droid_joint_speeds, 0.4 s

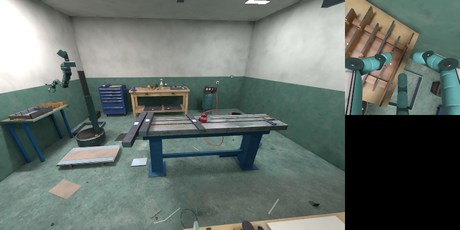R joints 67 41 71 53 -103 60, 427 -479 286, 48 -31 -82, -54 -84 0, 42, tips 0 -29 152, 25 15 153, -25 15 153. Torso joints 834. Base. Camera 28 2886 781, -57 -73 -38, -79 62 0

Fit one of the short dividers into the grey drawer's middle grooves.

[0.00, 0.01, 0.01, 0.00, -0.01, 0.02, 0.72, 0.000, 0.000, 0.000, 0.000, 0.000, 0.000, 0.000, 0.000, 0.000, -0.061, 0.000, 0.000, 0.000]
